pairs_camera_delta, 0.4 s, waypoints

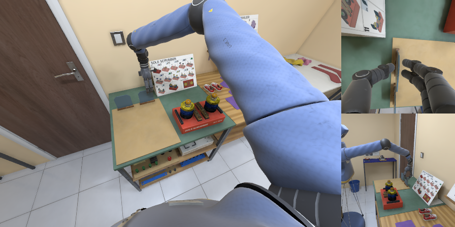R -175 -191 933, 3 74 67, 37 61 -70, 17, tips 0 -21 176, 15 19 178, -15 19 178. Head -12 47. Camera 1450, 0 -68 -73

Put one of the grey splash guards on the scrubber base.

position x=+0 y=+0 z=+0 grip=-13 thumb thumb_x=+0 thumb_y=+7 thumb_z=+0 index index_x=+0 index_y=-7 index_z=+0 middle middle_x=+0 middle_y=-7 middle_z=+0
